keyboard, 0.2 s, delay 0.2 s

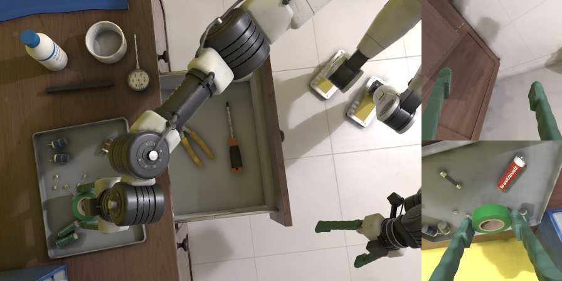R -261 865 -45, -58 82 -6, 11 0 -99, 60. L 336 1010 -148, -42 87 -26, 74 17 -65, 124. Camera 1147, 1 99 11, 100 -1 0

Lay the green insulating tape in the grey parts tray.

R> a1 f11 x20
